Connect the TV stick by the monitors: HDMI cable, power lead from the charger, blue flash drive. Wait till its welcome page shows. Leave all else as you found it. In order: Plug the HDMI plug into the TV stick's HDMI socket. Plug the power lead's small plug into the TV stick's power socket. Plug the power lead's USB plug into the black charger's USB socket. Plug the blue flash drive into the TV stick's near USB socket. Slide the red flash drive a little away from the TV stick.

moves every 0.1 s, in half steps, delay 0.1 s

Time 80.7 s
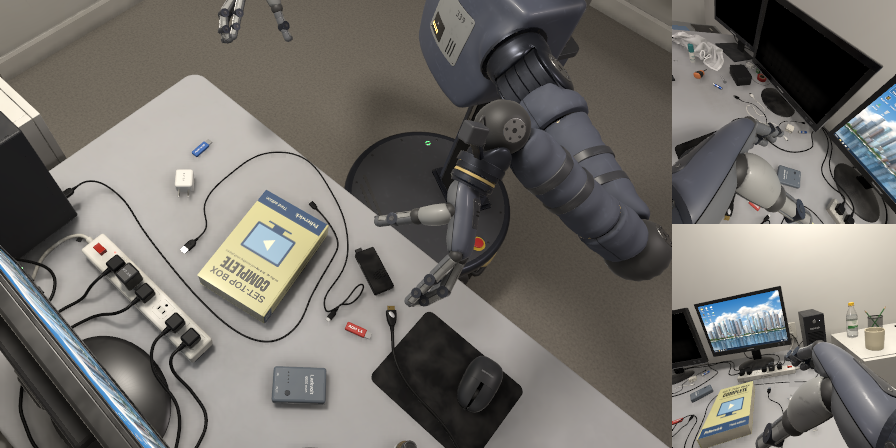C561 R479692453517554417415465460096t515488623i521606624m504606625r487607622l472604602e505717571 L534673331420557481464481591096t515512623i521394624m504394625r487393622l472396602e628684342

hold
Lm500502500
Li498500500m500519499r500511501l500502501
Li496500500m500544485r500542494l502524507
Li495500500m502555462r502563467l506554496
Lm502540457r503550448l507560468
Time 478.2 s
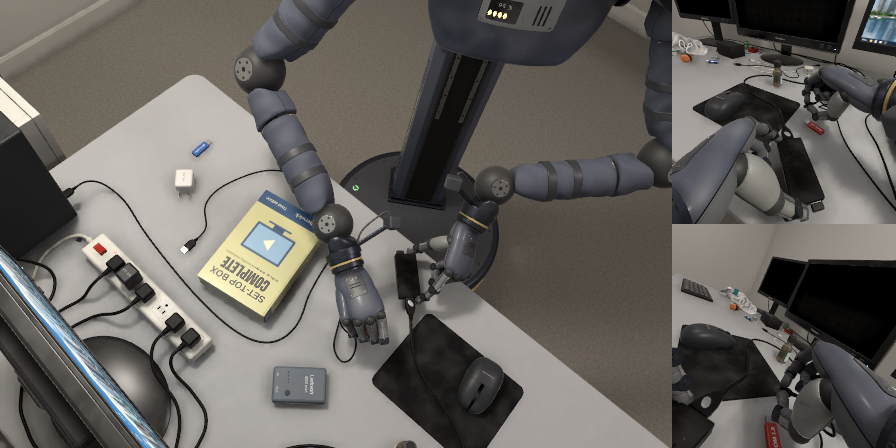C561 R538744325533582454515447416000t518534607i519554609m507544568r490542560l478540554e480695433 L555749356436577492490501599061t514505624i515403625m507455563r490457556l478458551e662701395

L493518500
hold
hold
hold
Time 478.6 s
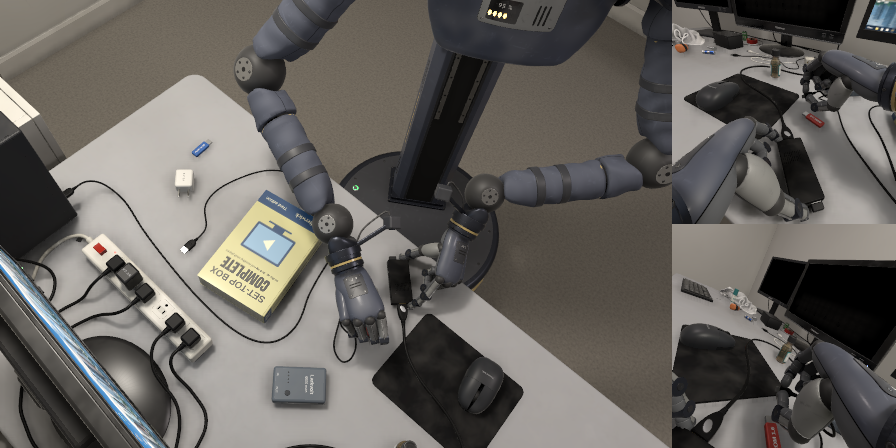C561 R538744325533582454515447416000t518534607i519554609m507544568r490542560l478540554e480695433 L554752356436577493489501599061t514505624i515403625m507455563r490457556l478458551e661702396

hold
Re493492493
Re487486487
Re486484485
Re486484485
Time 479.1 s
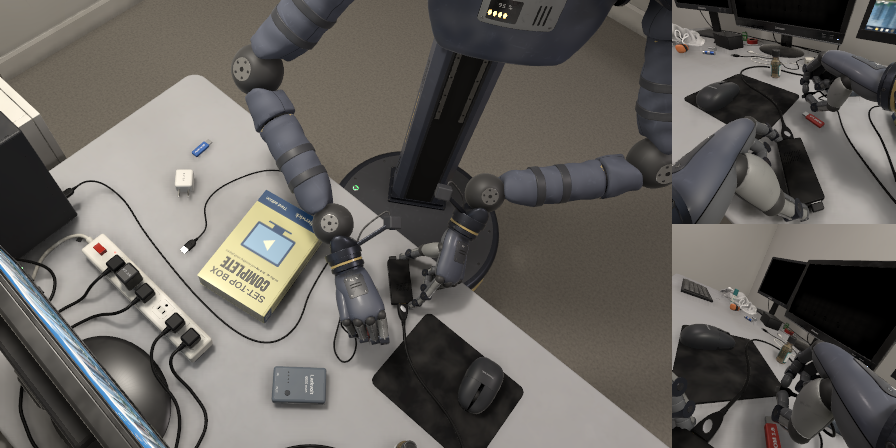C561 R538744325533582454515447416000t518534607i519554609m507544568r490542560l478540554e479693432 L554752356436577493489501599061t514505624i515403625m507455563r490457556l478458551e661702396

Re485482483 Lt503467501
Re486480481
Re483476477
Re484474475
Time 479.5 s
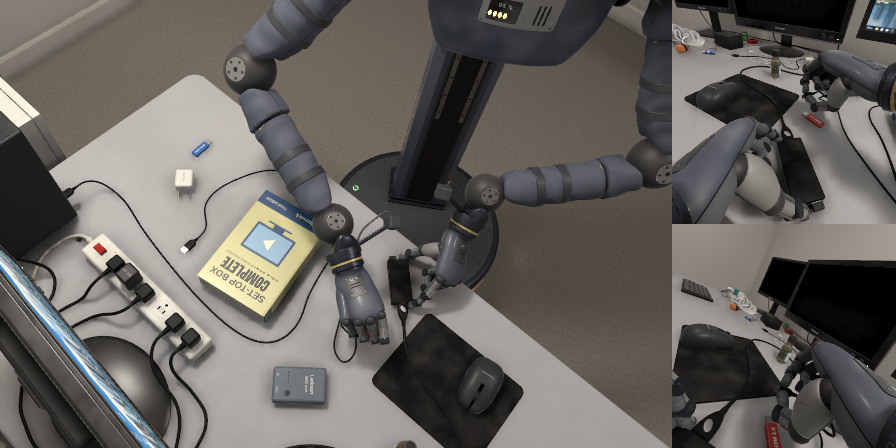C561 R538744325533582454515447416000t518534607i519554609m507544568r490542560l478540554e476689428 L554752356436577493489501599061t514505624i515403625m507455563r490457556l478458551e661702396

Re483472473
Re485470472
Re487468468
Re489466467
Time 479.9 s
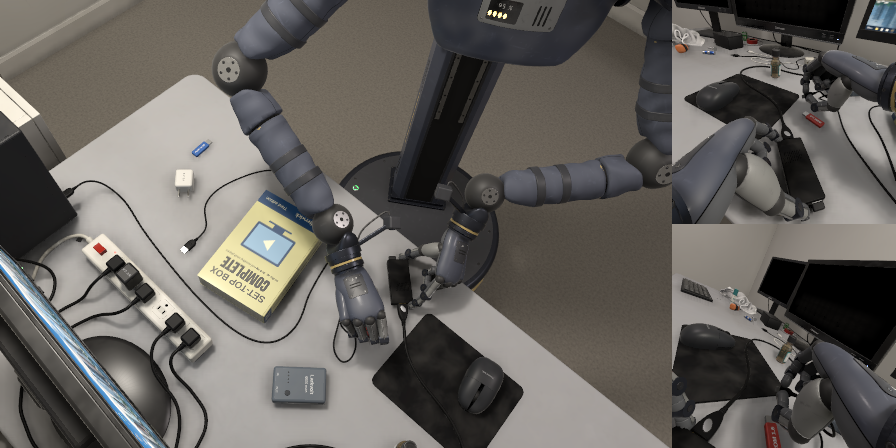C561 R538744325533582454515447416000t518534607i519554609m507544568r490542560l478540554e472683423 L554752356436577493489501599061t515505624i515403625m507455563r490457556l478458551e661702396

R497498502504494495500e487472480
R494496509512488490500 L500502500
R493496511516484488500
R496496509513482487500 L500502500
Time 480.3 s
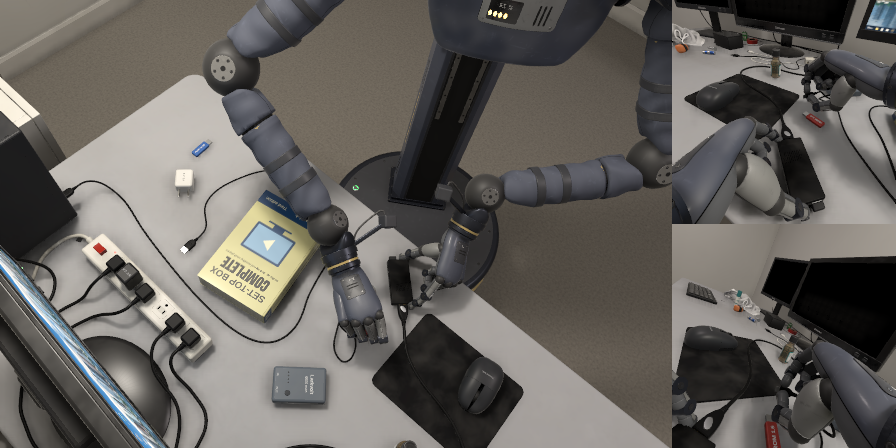C561 R538743326540583461517451414000t518534607i519554609m507544568r490542560l478540554e469677419 L554752356436577493489501599061t515505624i515403625m507455563r490457556l478458551e661702396

R495498510514484489500
R489500512516484488500 L500502500
R487498513517482485500
R489500516517480485500 L500502500
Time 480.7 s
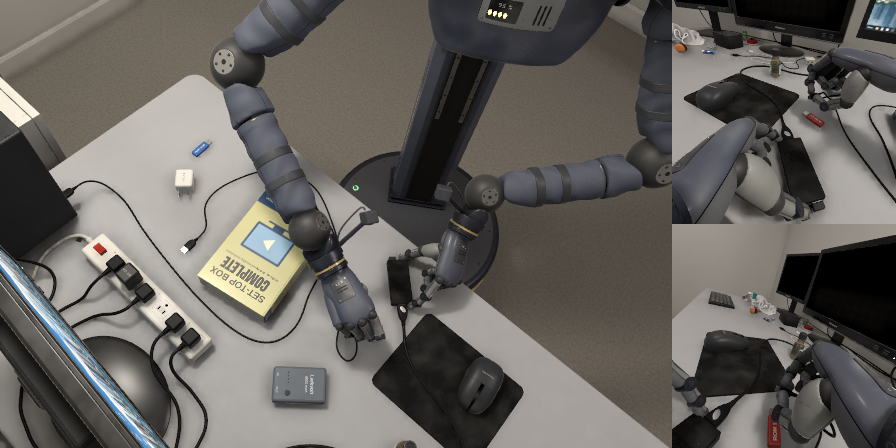C561 R536743329552582476524459412000t518534607i519554609m507544568r490542560l478540554e475689430 L554753356436577493489501599061t515505624i515403625m507455563r490457556l478458551e660702396

R491494508517480485500
R492496510517480485500
R493496511517480485500
R491496513518480484500
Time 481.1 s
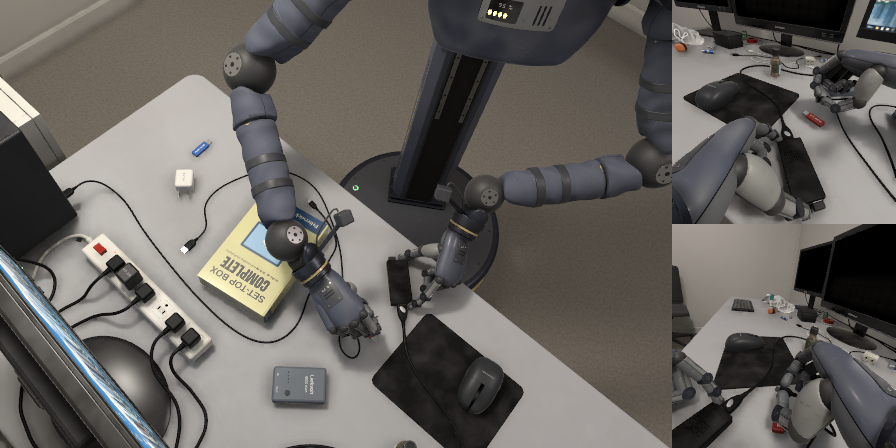C561 R535742332563577495533467412000t518534607i519554609m507544568r490542560l478540554e476690427 L554753356436577493489501599061t516505624i515403625m507455563r490457556l478458551e660702396

R491498513518480484500
R492498517517482489500
R492500521518488496500
R493502526514500508500 Lt499467500
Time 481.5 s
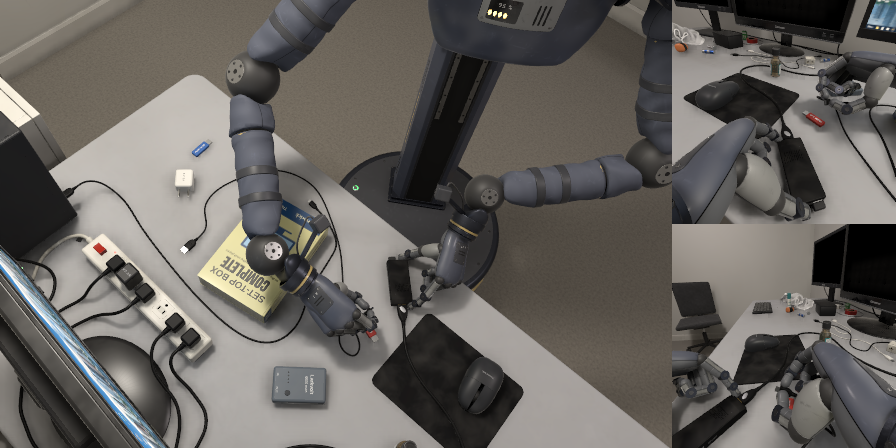C561 R533742337570570514542475413000t518534607i519554609m507544568r490542560l478540554e477688423 L554753356436577493489500599061t516505624i515403625m507455563r490457556l478458551e660702396

R496504531507512519500
R499504532503518524500
R500504531504518526500
R499506529504518526500i501496498e456450513
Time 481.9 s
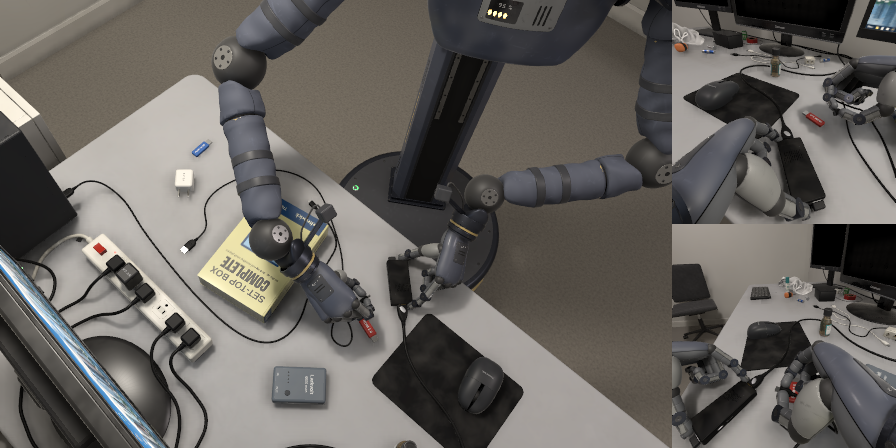C561 R532743343561579513537486408000t518534607i519554609m507544568r490542560l478540554e468682430 L554753356436577493489501599061t516505624i515403625m507455563r490457556l478458551e660702396

R499504529503518524500r500500499
R499504529502516522500i501495497m500500499r500500498l500500499
R502504529504516521500
R501504528505516523500t501505498m500500498l500501499e499512529
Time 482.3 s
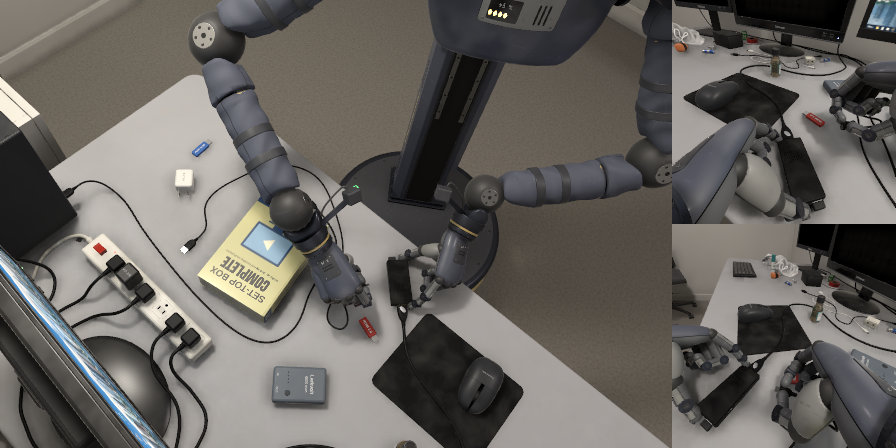C561 R531745350547588508527494404000t518534607i519554608m507544567r490542559l478540554e462673431 L554753356436577493489501599061t516505624i515403625m507455563r490457556l478458551e660702396

R499506529504518526500t501506497m500500498r500501498l500501499e508528540
R498506527503520527500m500500498l500501499
R497506525502520525500
R500518523502516522500m499500498l501500499
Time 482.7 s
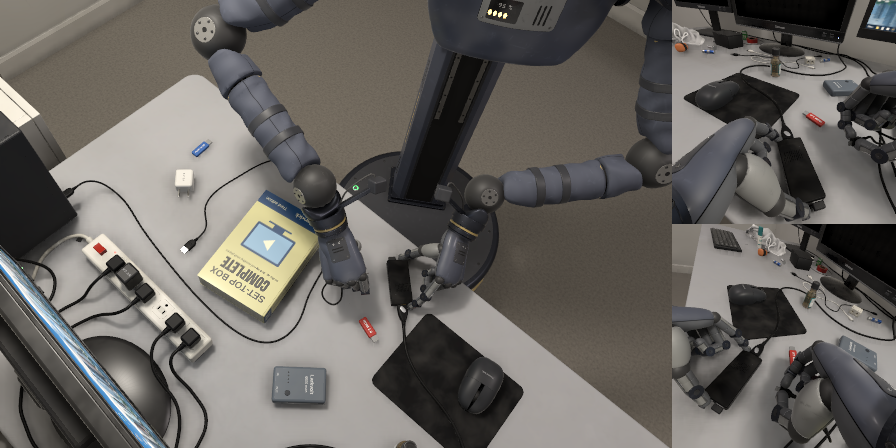C561 R531746356531595505514501401000t518534607i519553607m507544565r490543557l478541552e464679439 L554753356436577493489501599061t516505624i515403625m507455563r490457556l478458551e660702396

R506532520502512518500t500504498i500499500m499500500
R509536514502508511500m500500502r500499501l501499501
R509534506r500499502l500499502 Lt498467500i503532500
R506522501m500500503
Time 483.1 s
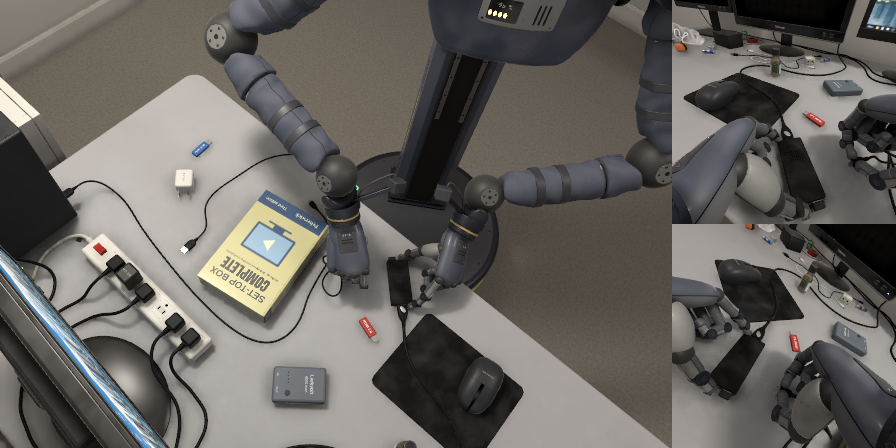C561 R531751359521598504506503400000t518534607i519553608m506544565r490542557l479541552e468684441 L554753356436577493489500599061t516505624i515403625m507455563r490457556l478458551e660702396

hold
hold
hold
R500504500r500500501l501500501
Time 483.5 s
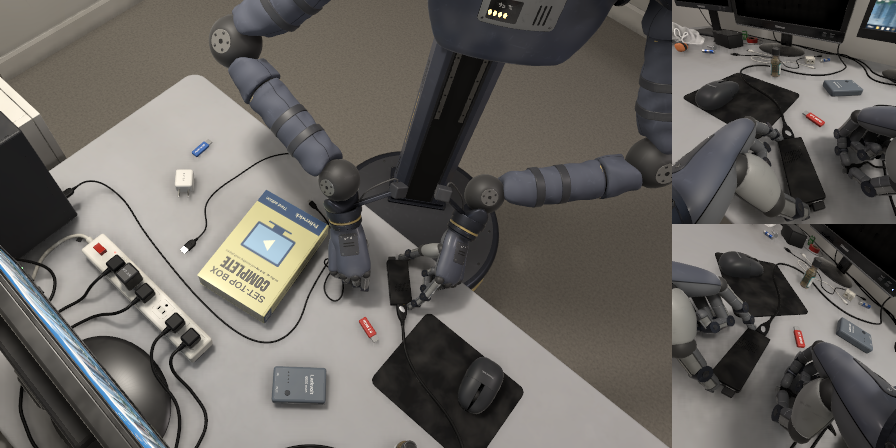C561 R532754360521598504506503400000t518535607i519553608m506544567r490542559l478540554e469686441 L554753356436577493489500599061t515505624i516403625m507455563r490457556l478458551e660702396

R500506500
R500506500
R500506500
hold
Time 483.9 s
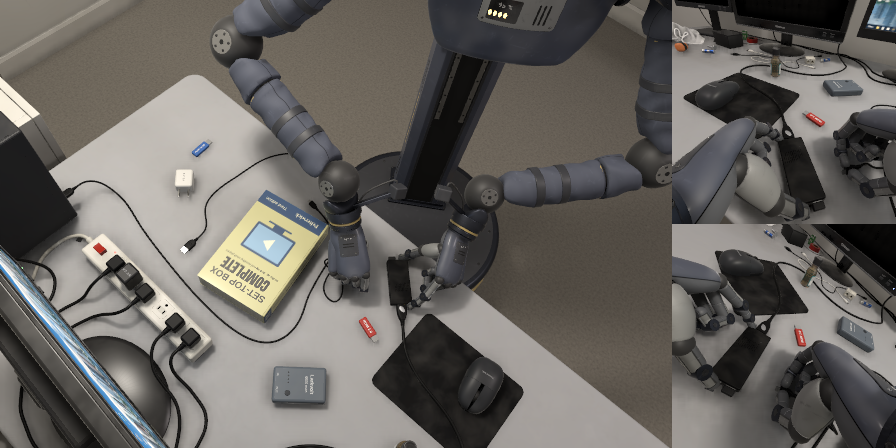C561 R532756360521598504506503400000t518535607i519553608m506544567r490542560l479540554e470686441 L554753356436577493489500599061t515505624i516403625m507455563r490457556l478458551e660702396

R502504499
R500504500
R500504500
R500504500 Lt500467501
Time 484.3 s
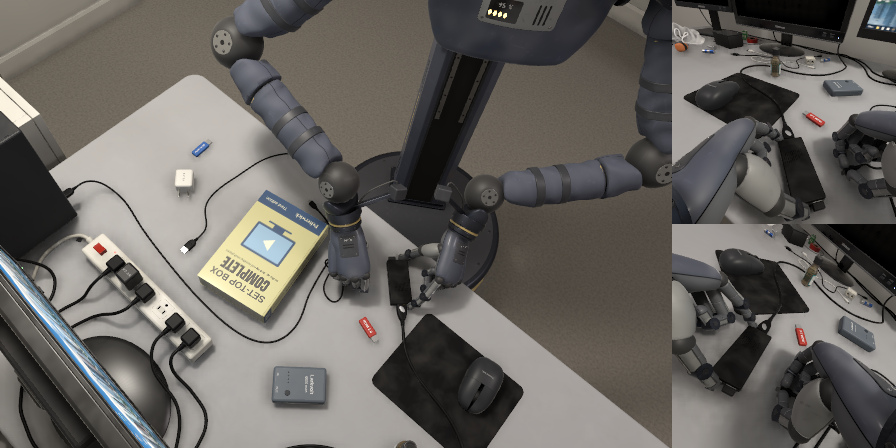C561 R532756360521598504506503400000t518535607i519553607m506544567r490542560l479540554e470687441 L554753356436577493489500599061t515505624i516403625m507455563r490457556l478458551e660702396

R500504500t500505497i500498500
Rt501505497m500500499r499500499l500500499
Rt501506496i501497499m500500498r499501498l500501498
Ri501496498m500500497r500501497
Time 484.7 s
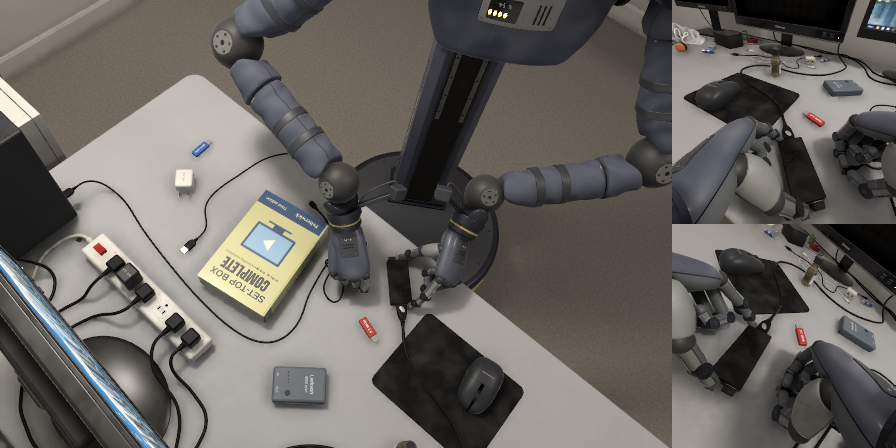C561 R532756360521598504506503400000t518535607i519553608m506544566r490542559l479541554e470687441 L554753356436577493489500599061t515505624i516403625m507455563r490457556l478458551e660702396

R500502500i501496499l500501498
R500500500t500505497i500497499r500500499
Rt500502499i500499500m500500501r500500501l500500501
Rt500499500i500501500
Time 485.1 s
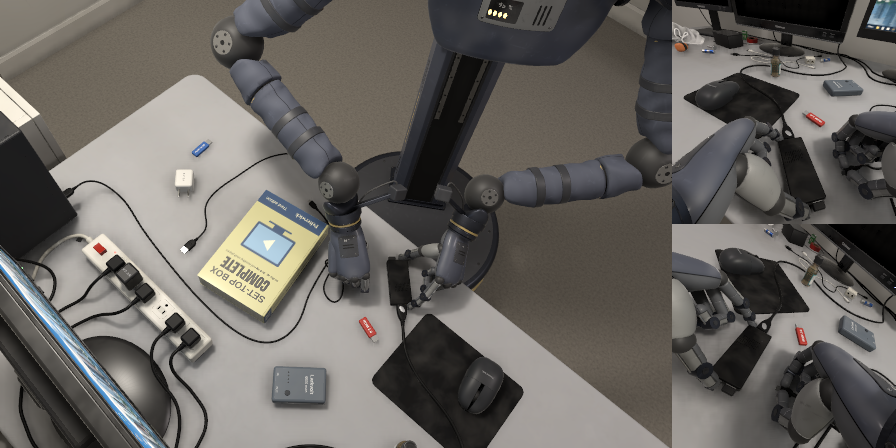C561 R532756360521598504506503400000t518534607i519553607m506544564r490542557l478541552e470687441 L554753356436577493489500599061t515505624i516403625m507455563r490457556l478458551e660702396

Rt500498500i500503500
Rt500496500i500504500
Rt500495500i499505500
Rt500494500i499509500m500499504r500498503l500500502
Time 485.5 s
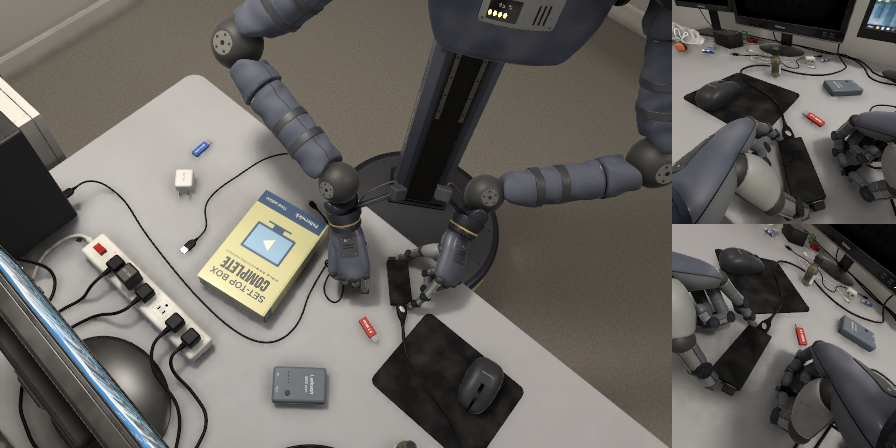C561 R532756360521598504506503400005t518530607i519557607m506544565r490543558l478541553e470687441 L554753356436577493489500599061t515505624i516403625m507455563r490457556l478458551e660702396

Rt500498500m500500506r500498504
Ri499506501m500500506r500500502l501498503
Rm500500505r500500502l501498503 Lt501467500i500532500
Rr500500502l500499502
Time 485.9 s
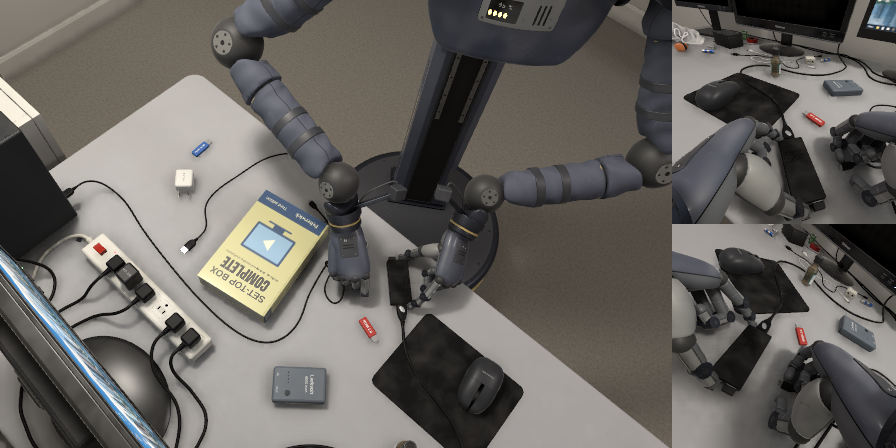C561 R532756360521598504506503400011t518528607i518565608m506544572r490541562l479540556e470687441 L554753356436577493489500599061t515505624i516403625m507455563r490457556l478458551e660702396

Rl500500502
Rr500500502l500500502
Rr500500502
hold
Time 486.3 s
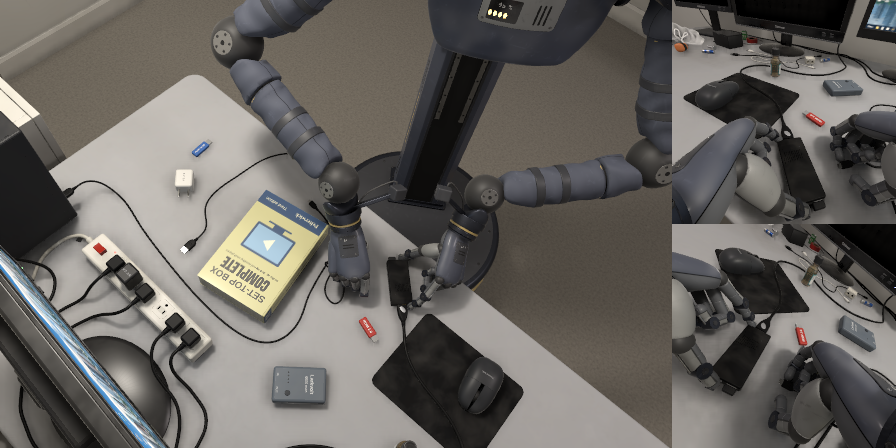C561 R532756360521598504506503400011t518528607i518566608m506543574r490541565l478539559e470687441 L554753356436577493489500599061t516505624i515403625m507455563r490457556l478458551e660702396

Rr500499501
R500494500498500501500
R499478503496502505500
R496470505493502511500
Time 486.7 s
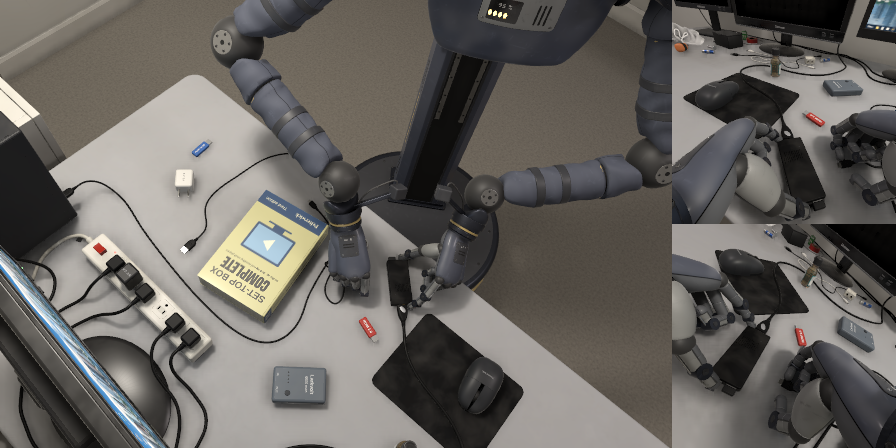C561 R532755360520598503505502400011t518528607i518566608m506543574r490540566l478539559e470687441 L554753356436577493489501599061t516505624i515403625m507455563r490457556l478458551e660702396

R495476508491502515500
R495484508489500516500
R497490507490500514500
R498494504493500511500 Lt499467500
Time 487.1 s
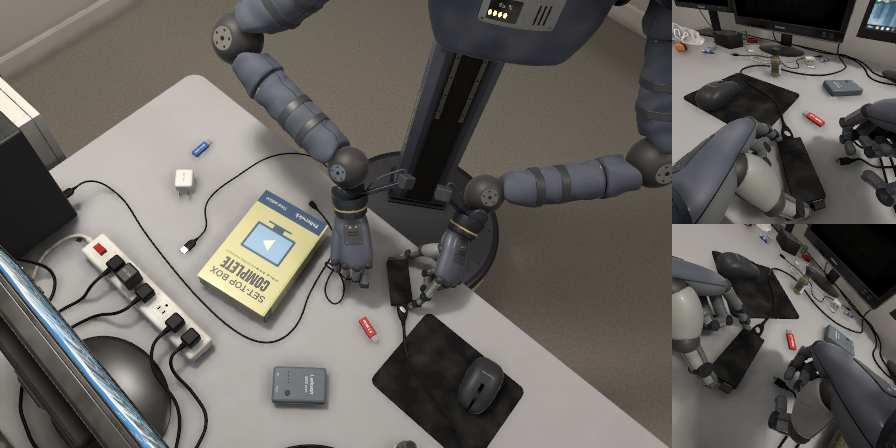C561 R530750361509599496505496400011t518528607i518566608m506543574r490540566l478539559e470687444 L554753356436577493489501599061t516505624i515403625m507455563r490457556l478458551e660702396

R498496501
hold
hold
hold
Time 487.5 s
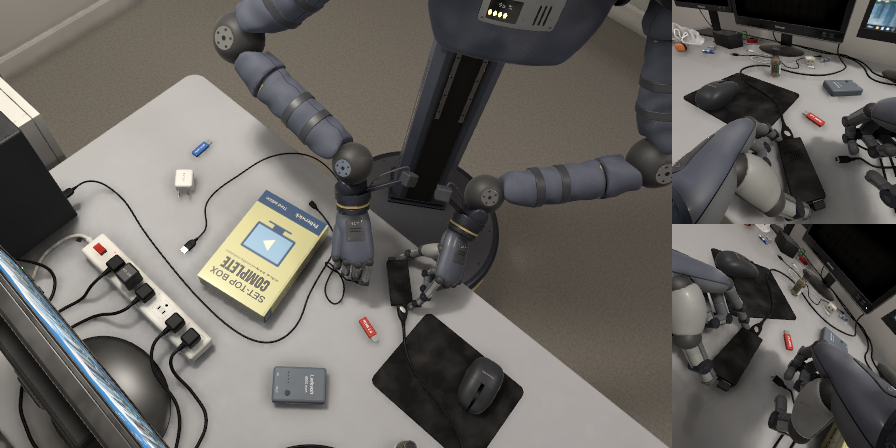C561 R530750361506600494505494400011t518528607i518566608m506543574r490540566l478539559e470687445 L554753356436577493489501599061t516505624i515403625m507455563r490457556l478458551e660702396

hold
hold
hold
hold
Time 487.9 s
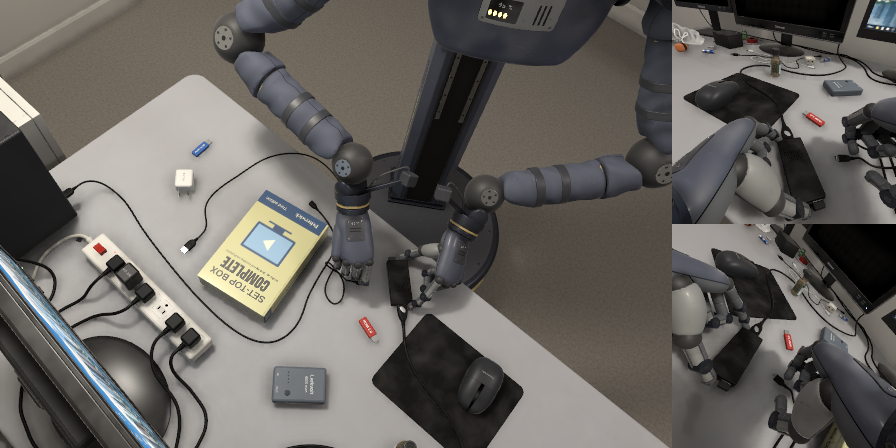C561 R530750361506600494505494400011t518528607i518566608m506543574r490540566l478539559e470687445 L554753356436577493489500599061t516505624i515403625m507455563r490457556l478458551e660702396

hold
hold
hold
Lt498467500i502532500
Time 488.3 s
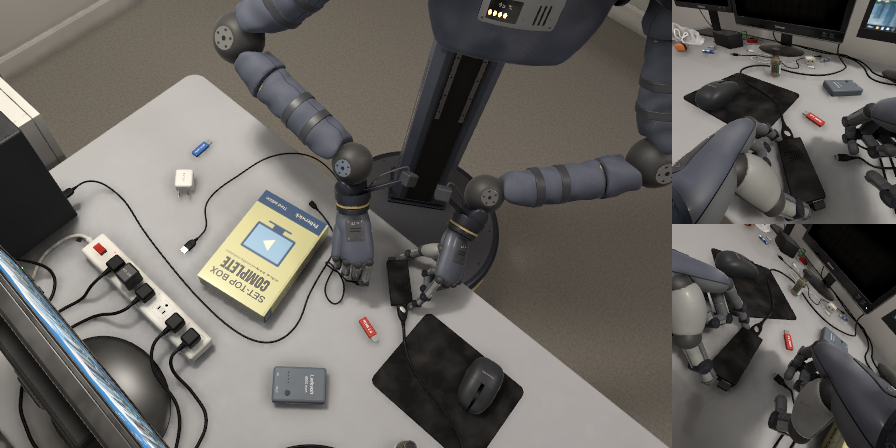C561 R530750361506600494505494400011t518528607i518566608m506543574r490540566l478539559e470687445 L554753356436577493489500599061t516505624i515403625m507455563r490457556l478458551e660702396

hold
R501502497500504500500i500499500
R498508489497512499500t500503499i500497499m500500499r500500499
R497512481496520498500t500501500i500499500m500500501r500500501
